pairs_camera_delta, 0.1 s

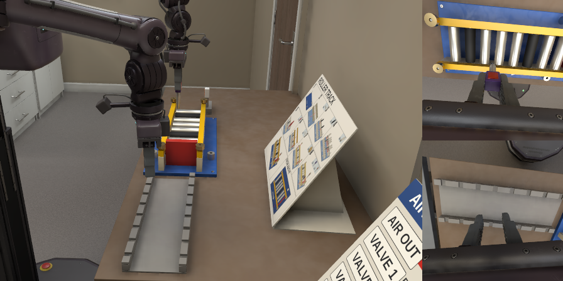R -135 58 899, -3 91 41, -19 -41 89, 31. L -108 -183 1353, -3 91 42, -2 42 -91, 23. Base. Camera 573, 3 -91 -42

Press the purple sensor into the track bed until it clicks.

R: position x=+0 y=+0 z=+0 rotation rx=+0.0 ry=+0.1 rz=+0.1 | L: position x=-17 y=+24 z=-47 rotation rx=-0.1 ry=+0.1 rz=+0.0 grip=-23
